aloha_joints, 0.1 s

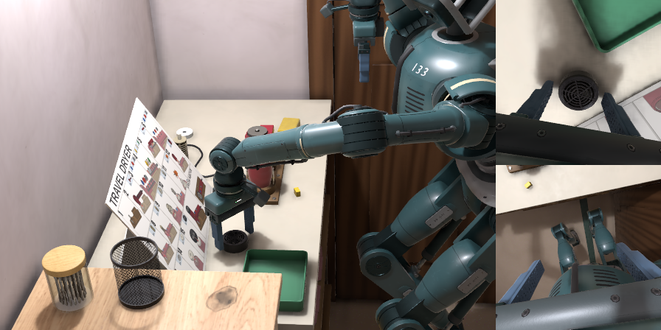R joints 151 24 -99 118 -32 82 94, 229 -37 275, 0 0 -100, -16 -99 0, 110. L joints 110 30 -130 73 -63 68 157, 566 237 26, 1 -1 -100, 81 58 0, 74. Torso joints 277. Base. Camera 561 1622 1077, -2 -85 -53, -100 7 -7
[1.927, 0.527, -2.275, 1.278, -1.092, 1.180, 2.738, 0.67, 2.641, 0.412, -1.729, 2.054, -0.560, 1.437, 1.640, 1.00, 0.277, 0.000, 0.000, 0.000]

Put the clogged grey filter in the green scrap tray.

[1.999, 0.530, -2.251, 1.282, -1.065, 1.264, 2.729, 0.67, 2.641, 0.413, -1.729, 2.055, -0.560, 1.436, 1.641, 1.00, 0.277, 0.000, 0.000, 0.000]
